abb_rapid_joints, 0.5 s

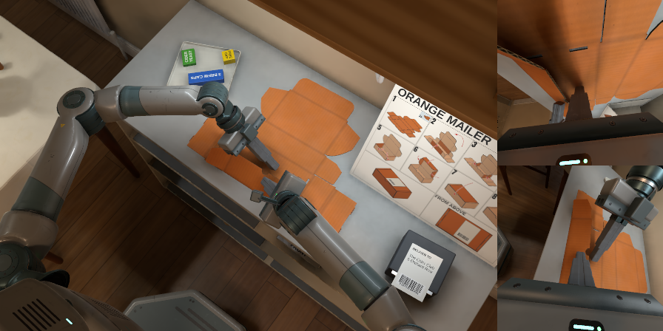R joints 85 41 -89 118 -106 49 -17, 598 -20 40, 30 60 -74, 92 2 39, 0. L joints 79 32 -80 91 103 -60 -37, 656 3 20, 2 -65 -76, 100 1 1, 0. Torso joints 550. Base. Camera 264 -349 1263, 26 30 -92, 60 -80 -9
T_ROB_R: MoveAbsJ [85.4,40.7,-89.5,117.7,-106.2,49.1,-16.9], vmax, fine, tool0;
T_ROB_R: g_MoveTo 0.0;
T_ROB_L: MoveAbsJ [78.7,31.7,-79.8,90.5,103.0,-59.9,-37.3], vmax, fine, tool0;
T_ROB_L: g_MoveTo 0.0;
Set_torso [550.3];
Set_base [0.0,0.0,0.0];

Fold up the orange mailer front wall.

T_ROB_R: MoveAbsJ [84.2,39.8,-91.2,115.5,-107.8,48.2,-17.0], vmax, fine, tool0;
T_ROB_R: g_MoveTo 0.1;
T_ROB_L: MoveAbsJ [78.3,31.1,-80.2,89.6,103.3,-60.3,-37.8], vmax, fine, tool0;
T_ROB_L: g_MoveTo 0.1;
Set_torso [549.3];
Set_base [0.0,0.1,0.0];
